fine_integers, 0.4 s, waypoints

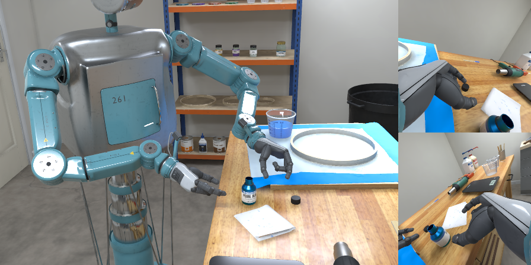R 495 59 75, 41 81 -43, 88 -48 -7, 39, tips 11 7 124, 21 83 125, 5 40 64. L 544 247 70, 61 -60 -52, -70 -72 0, 30, tips 16 -15 124, 15 -78 126, 7 -43 74. Camera 1312 -590 660, -75 54 -37, 60 80 -4
49527,5917,7481,-19563,-11082,-11822,3875,1067,742,12418,2089,8258,12528,506,3976,6424,54385,24684,7048,22737,-9297,12861,3017,1557,-1539,12437,1497,-7789,12564,658,-4324,7409

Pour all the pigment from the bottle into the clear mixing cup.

48147,-2390,11801,-21503,-11124,-11367,3893,999,691,12450,2077,8262,12529,509,3978,6414,49177,22670,7323,22648,-9310,12933,3118,1599,-1550,12436,1492,-7784,12561,618,-4375,7363
